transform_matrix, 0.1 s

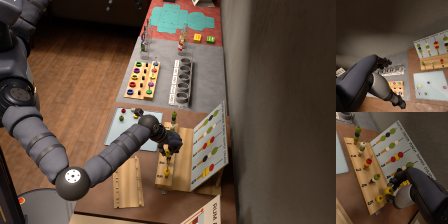R 572 -322 1029, 0 0 -100, 97 23 0, 15, tips 15 32 124, 23 63 125, 5 61 125, -10 42 56, -22 42 51. L 491 53 1453, 0 0 -100, -100 0 0, 96, tips 15 12 123, 21 -106 124, 4 -106 125, -13 -107 122, -28 -104 102. Base. Camera 195 -1145 1977, 31 71 -64, 94 -33 9
right matrix: -0.226 0.974 -0.001 0.572 0.974 0.226 0.004 -0.322 0.004 0.000 -1.000 1.029; gripper: 0.015; thumb: 0.015 0.032 0.124; index: 0.023 0.063 0.125; middle: 0.005 0.061 0.125; ring: -0.010 0.042 0.056; little: -0.022 0.042 0.051
left matrix: 0.000 -1.000 -0.001 0.491 -1.000 0.000 -0.001 0.053 0.001 0.001 -1.000 1.453; gripper: 0.096; thumb: 0.015 0.012 0.123; index: 0.021 -0.106 0.124; middle: 0.004 -0.106 0.125; ring: -0.013 -0.107 0.122; little: -0.028 -0.104 0.102
base: 0.000 0.000 0.000

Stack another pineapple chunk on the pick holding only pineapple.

right matrix: -0.213 0.977 0.000 0.575 0.977 0.213 0.002 -0.337 0.002 0.001 -1.000 1.027; gripper: 0.000; thumb: 0.017 0.052 0.117; index: 0.021 0.051 0.121; middle: 0.005 0.051 0.121; ring: -0.010 0.043 0.056; little: -0.021 0.041 0.051
left matrix: 0.000 -1.000 -0.001 0.491 -1.000 0.000 -0.001 0.054 0.001 0.001 -1.000 1.453
